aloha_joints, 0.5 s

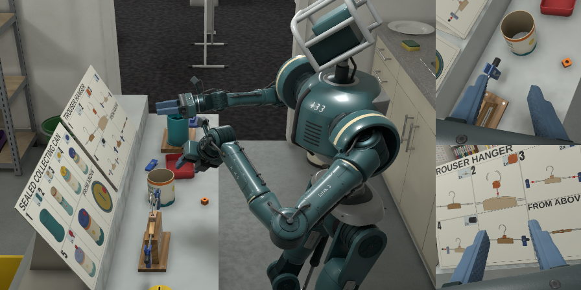R joints -18 55 12 127 -4 -34 -117, 497 -396 254, 99 -8 -7, -9 -100 -5, 47. L joints 64 27 -57 111 65 -74 156, 476 -22 239, 33 -59 -74, -92 -2 -39, 49. Torso joints 469. Base. Camera 744 1344 1104, -22 -84 -49, -97 25 1
[1.109, 0.473, -0.996, 1.930, 1.136, -1.294, 2.719, 0.44, -0.313, 0.965, 0.207, 2.225, -0.076, -0.586, -2.045, 0.43, 0.469, 0.000, 0.000, 0.000]

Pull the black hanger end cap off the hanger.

[1.332, -0.012, -1.299, 1.305, 0.989, -1.532, 2.546, 0.44, -0.313, 0.966, 0.207, 2.227, -0.076, -0.587, -2.046, 0.43, 0.469, 0.000, 0.000, 0.000]
